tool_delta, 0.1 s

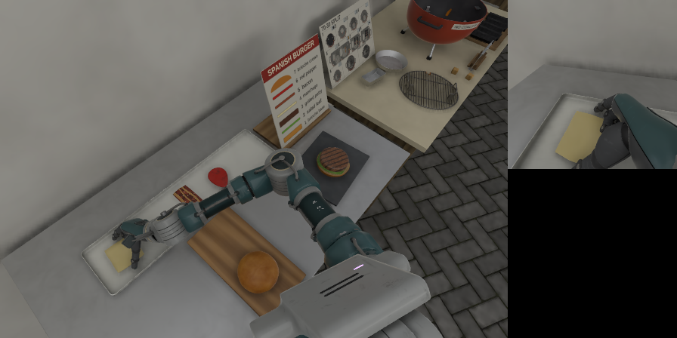R -343 863 293, -42 81 -40, -68 0 73, 68, tips 16 -10 124, 16 102 125, 6 44 74, -10 41 66, -21 39 60. Base. Camera 878, 3 83 56, 100 -4 0

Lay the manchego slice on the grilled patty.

R498500504500500500479t499514501i499486501m500500500l500499500 B500500500
